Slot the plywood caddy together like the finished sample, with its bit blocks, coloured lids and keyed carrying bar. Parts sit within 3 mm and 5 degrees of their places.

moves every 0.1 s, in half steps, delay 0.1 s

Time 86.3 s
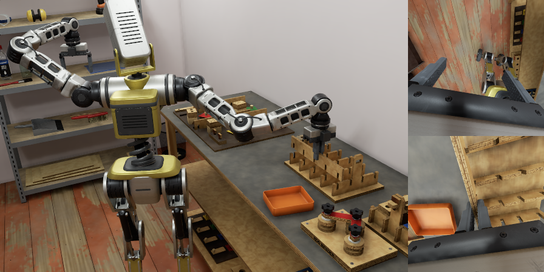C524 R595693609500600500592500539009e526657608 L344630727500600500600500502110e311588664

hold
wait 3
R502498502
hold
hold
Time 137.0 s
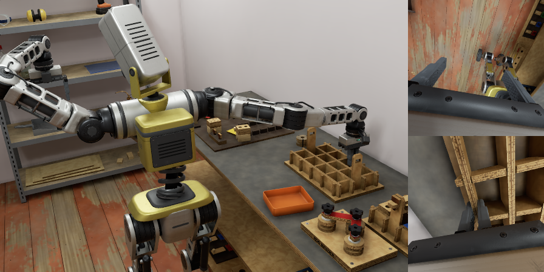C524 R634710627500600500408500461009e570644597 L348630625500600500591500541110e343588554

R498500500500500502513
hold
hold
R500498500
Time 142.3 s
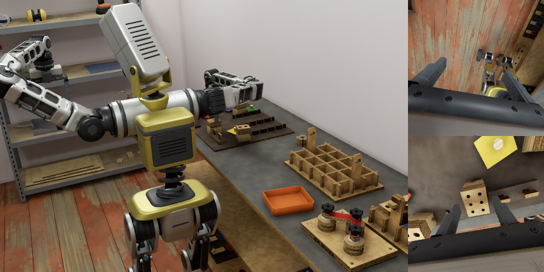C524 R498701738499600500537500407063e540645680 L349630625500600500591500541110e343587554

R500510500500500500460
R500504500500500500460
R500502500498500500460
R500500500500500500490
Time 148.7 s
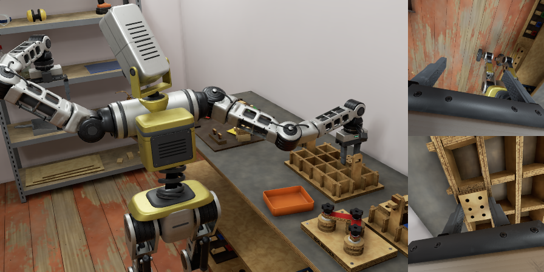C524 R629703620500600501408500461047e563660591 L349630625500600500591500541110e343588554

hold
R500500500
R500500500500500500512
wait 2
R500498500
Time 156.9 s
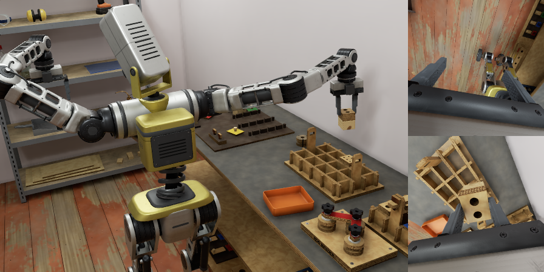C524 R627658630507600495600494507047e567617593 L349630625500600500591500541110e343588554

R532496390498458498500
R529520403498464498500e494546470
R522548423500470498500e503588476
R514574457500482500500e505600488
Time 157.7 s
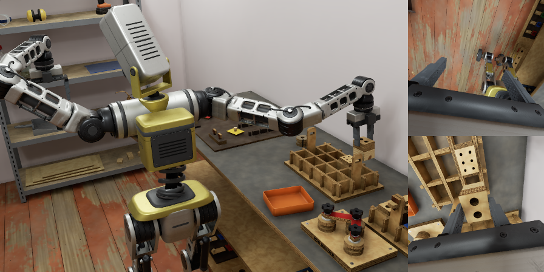C524 R635676604509600497592492539047e564642583 L349630625500600500591500541110e343588554

R500546502e495542510
R500522502e498520506
Re498506502
hold
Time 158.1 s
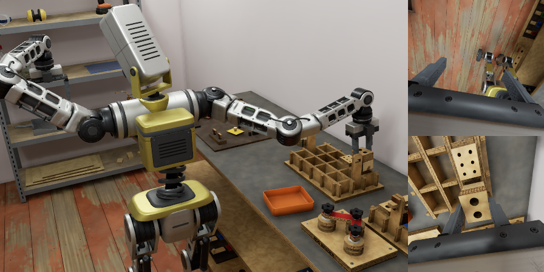C524 R635687604509600497592492539047e563652585 L349630625500600500591500541110e343588554

R500500500
hold
R500506500
R500512500498498498500e498514502
R500516500e498518504
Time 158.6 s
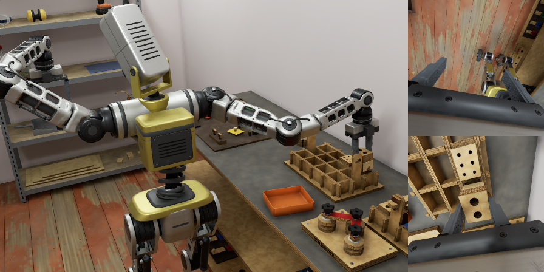C524 R635688604510599497592492539047e563652585 L349630625500600500591500541110e343588554

R500514502e498516506
R496508504e498518508
R492502504500500502500e499520512
R500504500501500510500
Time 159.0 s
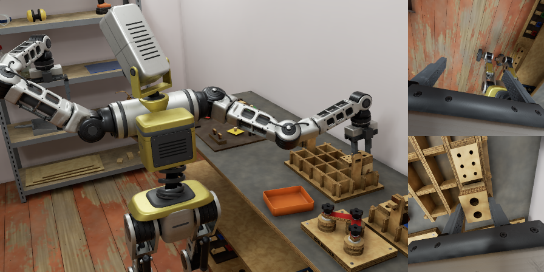C524 R634691605510599497591492540047e563656586 L349630625500600500591500541110e343587554

R508510498505500518500
R508520498505500516500
R504528498502500506500
R502536498
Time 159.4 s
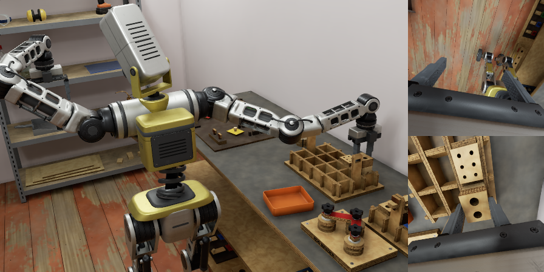C524 R635694605500600499592500540047e566654592 L349630625500600500591500541110e343588554

R500542498
R500540500
R500532500
R500518500
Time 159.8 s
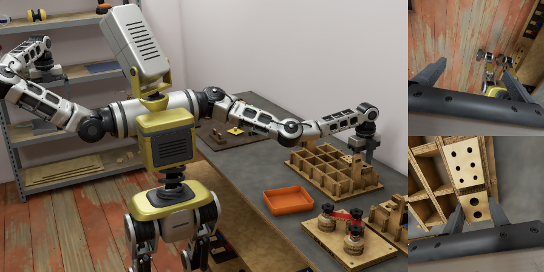C524 R635702605500600499592500540047e565657592 L349630625500600500591500541110e343588554

R500506500
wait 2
R500502500
R500502500500500500512
hold
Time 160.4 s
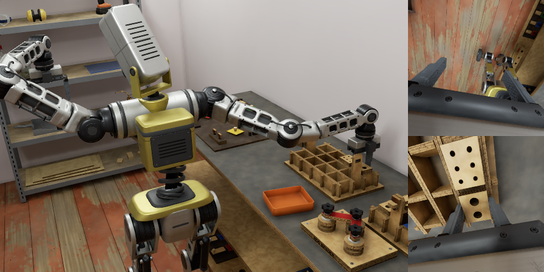C524 R635703605501600499592500540047e565658592 L349630625500600500591500541110e343588554

R500500500
hold
R500496500
R500480500
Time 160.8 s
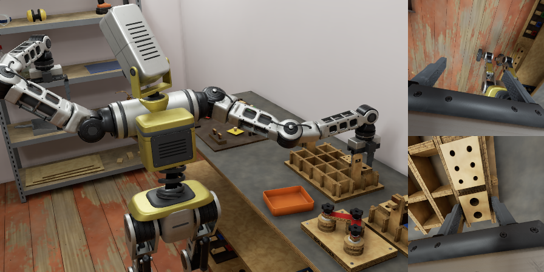C524 R635703604501600499592500540059e565658592 L349630625500600500591500541110e343588554

R500460500e504488500
R500432500e508474500
R500412500e512458499
R500402500e514448499
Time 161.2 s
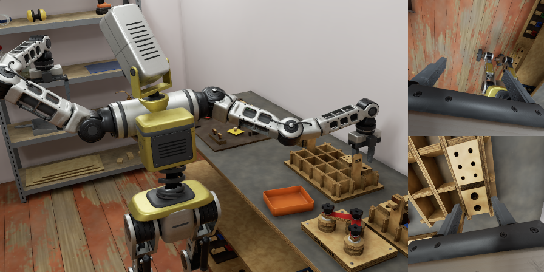C524 R635695604501600499592500540059e565655592 L349630625500600500591500541110e343587554

R500406500e512448503
R500428502
R500454500
R500480500
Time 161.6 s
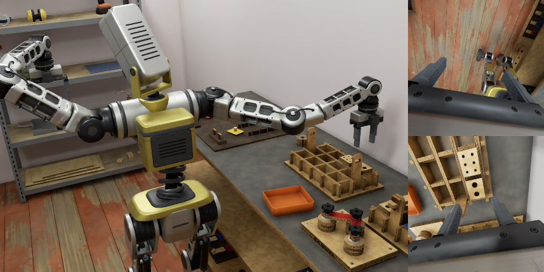C524 R635676605501600499592500540059e568644592 L349630625500600500591500541110e343587554

R500494500
R500500500
hold
B501500500
B508500500
B521500500
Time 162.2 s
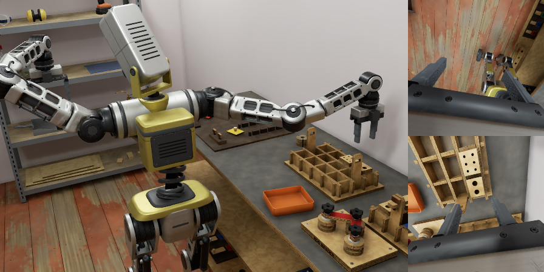C524 R635673605501600499592500540059e568642592 L349630625500600500591500541110e343588554

B536500500
B548500500
B556500500
B560500500
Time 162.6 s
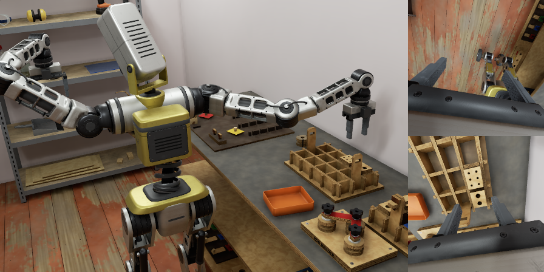C524 R630673617501600499592500540059e563642605 L343630637500600500591500541110e337588567

B560500500
B557500500
B549500500
B538500500
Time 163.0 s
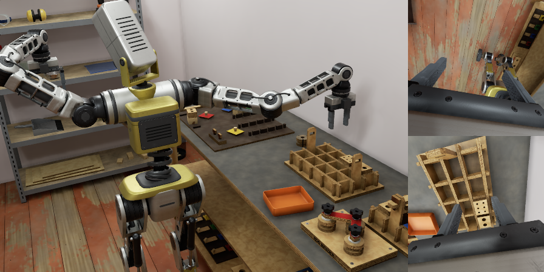C524 R619673640501600499592500540059e552642628 L333630661500600500591500541110e327588590

B524500500
B510500500
hold
hold
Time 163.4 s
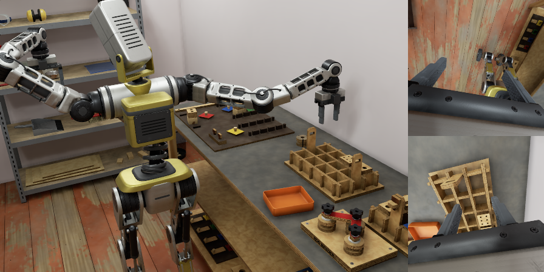C524 R614673651501600499592500540059e547642639 L328630672500600500591500541110e322587601

hold
hold
hold
hold
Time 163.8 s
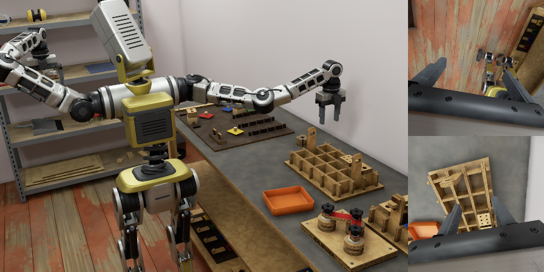C524 R615673651501600499592500540059e548642638 L328630671500600500591500541110e322587600

R493502518500500500504
R484504541500502500500
R474506571
R465508592500502500500
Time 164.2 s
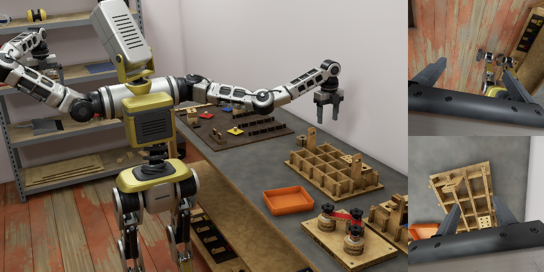C524 R613674655501600499592500539063e547644639 L328630671500600500591500541110e322588600

R460510606500504500500e503522518
R458510610e505504516
R458510612502504500500e507484512
R458510614502504500500e509466513
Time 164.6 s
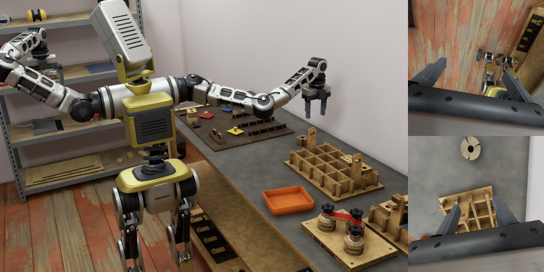C524 R605676676501600499593500537063e548649642 L328630671500600500591500541110e322588600

R458510614502504502500e513450521
R458510612e514442531
R456510612502504500500e516442543
R454510612502504500500e515460555
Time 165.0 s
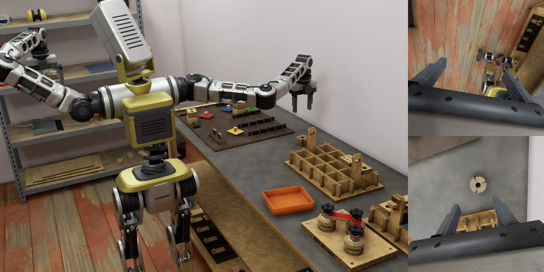C524 R596678700501600499594500535063e550640647 L328630671500600500591500541110e322587600

R448510609500504500500e511484563
R442512603500504500500e508498565
R433510598502504500500e507500560
R425510592502504500500e503500558
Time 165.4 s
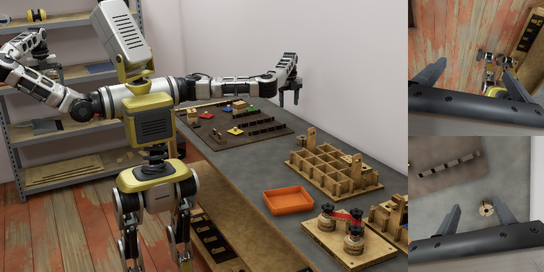C524 R584680723501600499595500532063e553635660 L328630671500600500591500541110e322588600

R417510584502504500500e501500554
R410510577e499502552
R402510569500504502500e497500550
R397510560e495500548
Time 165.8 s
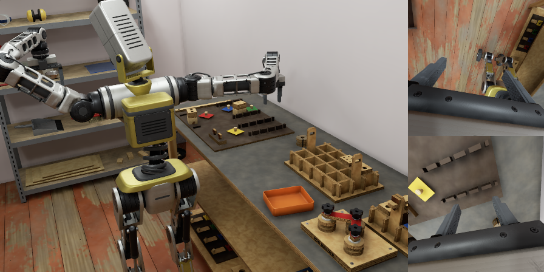C524 R567683742501600500595499530063e553635671 L328630671500600500591500541110e322588600

R393510550500504500500e496500544
R390508542e492500544
R388508538502504500500e490500545
R386508536
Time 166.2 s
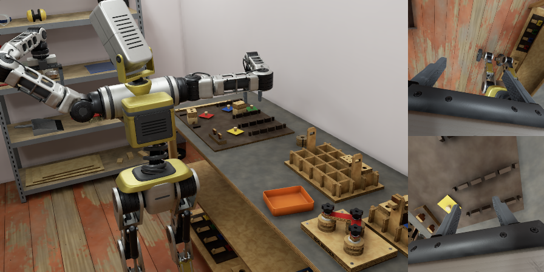C524 R544685753501600499596500527063e551634682 L328630671500600500591500541110e322588600

R386510534500502502500
R386508534500504502500
R386508536
R384508536500502500500
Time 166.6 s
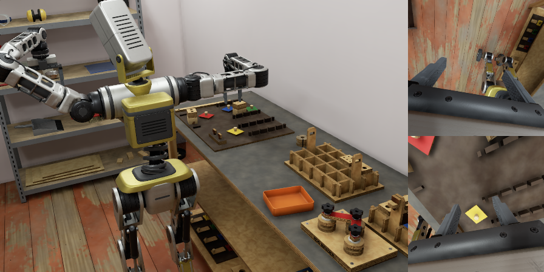C524 R519687760500600500597500525063e547634694 L328630671500600500591500541110e322588600

R386510536500504500500
R386510536
R388510534e446498573
R392514532500502500500e442496569
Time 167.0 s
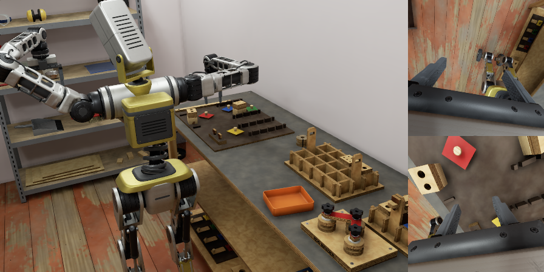C524 R495689768500600500597500523063e537635710 L328630671500600500591500541110e322588600

R400520531502504500500
R410526527
R439528519500502502500
R467530510
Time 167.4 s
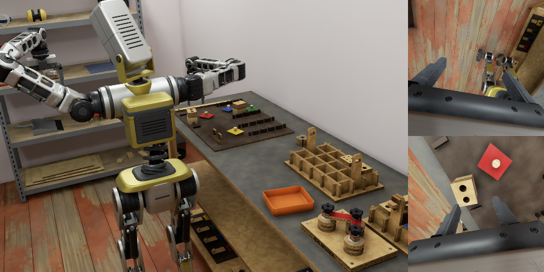C524 R473693774501600500598499521063e524636724 L328630671500600500591500541110e322588600

R488520503
hold
hold
hold
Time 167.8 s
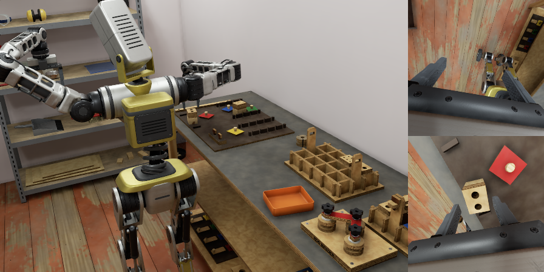C524 R468697775500600500598500520063e521637726 L328630671500600500591500541110e322587600

hold
hold
R502500500
R502500498
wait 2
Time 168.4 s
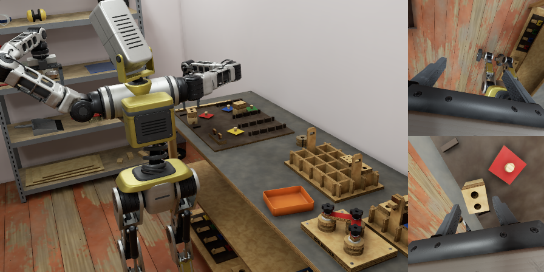C524 R469697775500600500598500520063e521637726 L328630671500600500591500541110e322587600

hold
R500510500
R502522500500500498500
R502532502
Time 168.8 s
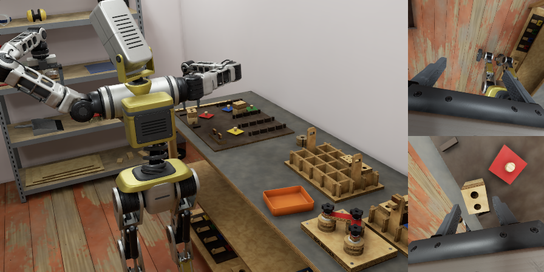C524 R469698775500600500598500520063e521637726 L328630671500600500591500541110e322587600

R500532502
R500524500
R500510500502500500460
R500504500500500500460
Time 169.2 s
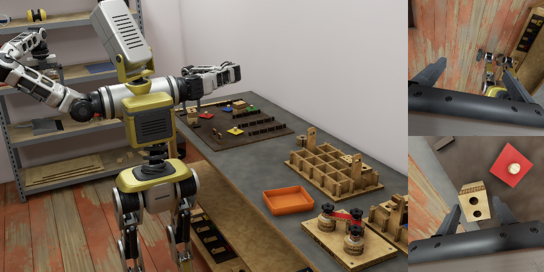C524 R469704775501600500598499520063e520639726 L328630671500600500591500541110e322587600

R500500500500500500460
R500502500500500500490
R500498500500500502490
R500478500500500502490
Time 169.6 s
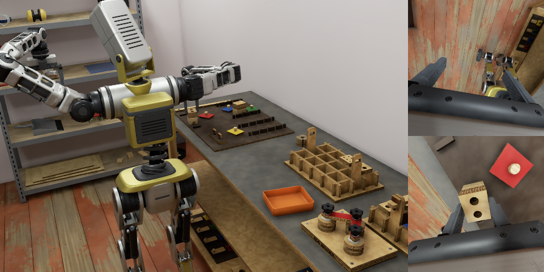C524 R469704775501600501598499520047e520639726 L328630671500600500591500541110e322587600

R502452498500500500500
R510420497
R529404492
R565422482500498500500
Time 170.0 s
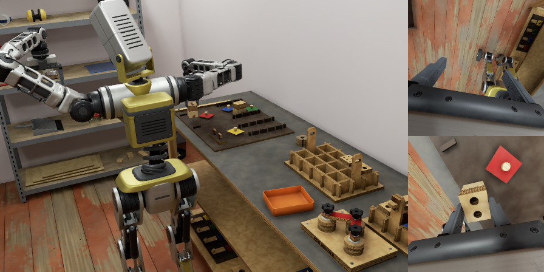C524 R470692775500600501598500520047e522637725 L328630671500600500591500541110e322587600

R602456470
R620476465500496500500
R624482463500496498500
R622482463502496498500
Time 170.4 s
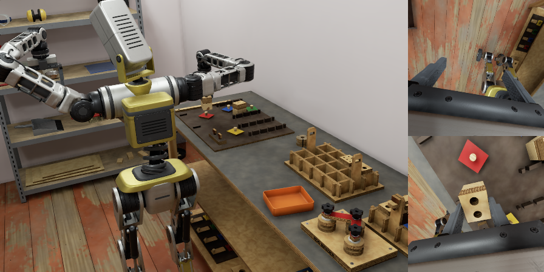C524 R492682769500600501597500523047e535634714 L328630671500600500591500541110e322587600

R622484463
R622484465500498498500
R622484465500496498500
R622484465e528510431 Le500500502
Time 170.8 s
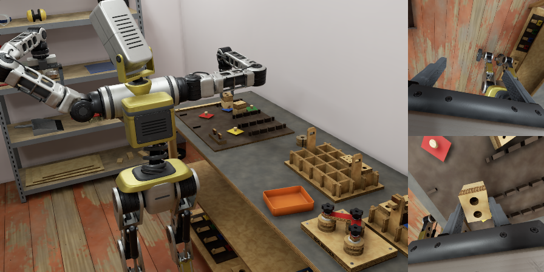C524 R518679761501600502597498525047e546634696 L328630671500600500591500541110e322587600

R622484463502498498500
R622484463502496498500
R622484461
R619484454500496498500
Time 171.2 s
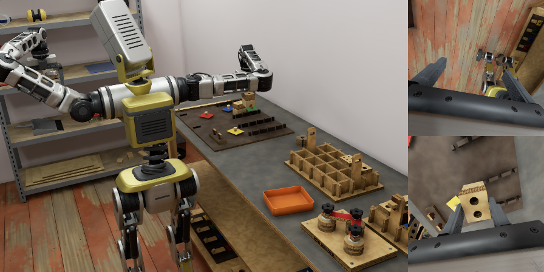C524 R545675753502600503596498527047e551635682 L328630671500600500591500541110e322588600

R615482446
R608482436502496498500
R602482427502496498500e505482440 Le500500502
R595480417502496498500e501474436
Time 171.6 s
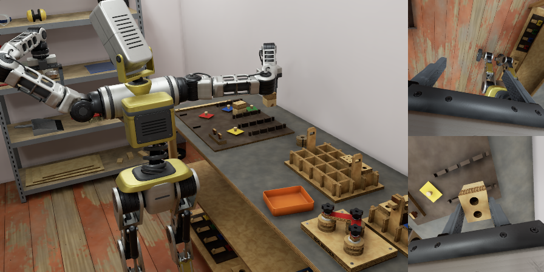C524 R569672741502600504595497530047e553635672 L328630671500600500591500541110e322588600

R585478409502496498500e498470432
R576480400502496498500e494474428
R568480392500496498500e492482431
R558480387500496498500e486492427
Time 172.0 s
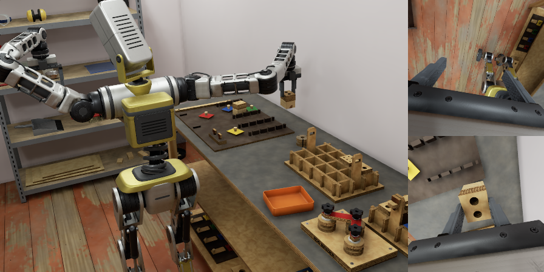C524 R587667720503600506595495532047e552630657 L328630671500600500591500541110e322588600

R550482385502496498500e484496429
R544480382e480498431
R545480380500496500500e479496441
R544482382500496500500e481492451
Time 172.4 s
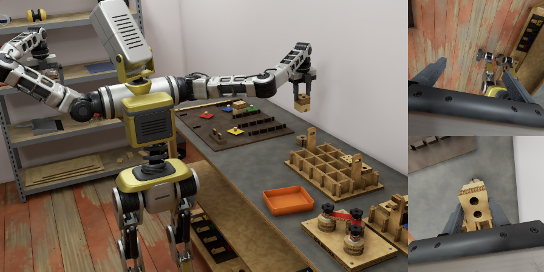C524 R597664698504600507594494534047e549628642 L328630671500600500591500541110e322588600

R544482382502496498500e484490459
R544480382502496498500e484488467
R544484382e489488479
R542500388500496498500
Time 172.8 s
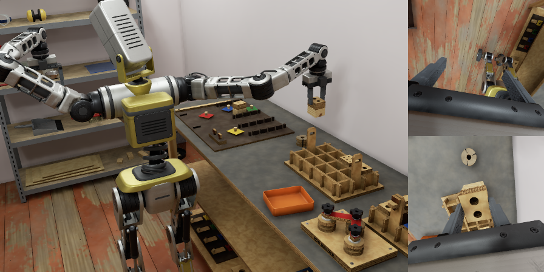C524 R608659670504600509592493537047e545627633 L328630671500600500591500541110e322588600

R537524402500496498500
R526558435
R512584473
R504598494e498574492 Le500500502
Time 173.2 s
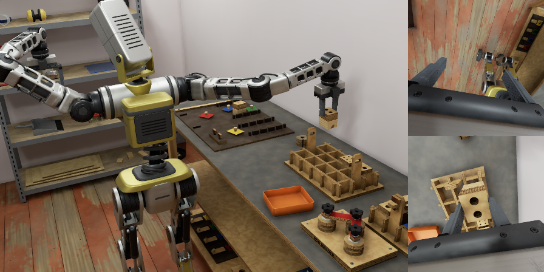C524 R614667652505599510592492539047e544628630 L328630671500600500591500541110e322588600

R500594500e498586500
R500576502e498572506
R500554500e498550508
R500526500e500526506
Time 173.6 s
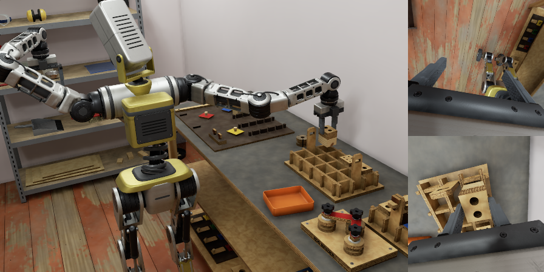C524 R615686652505599509592492539047e543643629 L328630671500600500591500541110e322588600

hold
R498498500
hold
hold
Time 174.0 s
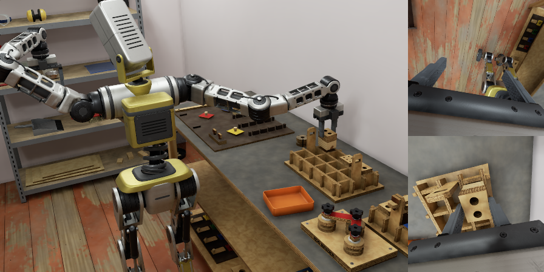C524 R614688652505599509592492539047e543647630 L328630671500600500591500541110e322588600

R502510502
R502518502
R500514498e500518506
R496506492498500502500e497524510
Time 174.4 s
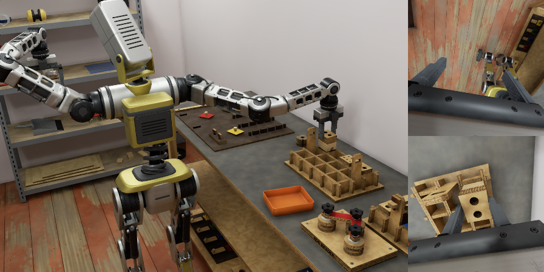C524 R615690652505599509592492539047e543648630 L328630671500600500591500541110e322588600

R498506498488500505500
R504510506481500509500
R504520506486500507500
R502530504
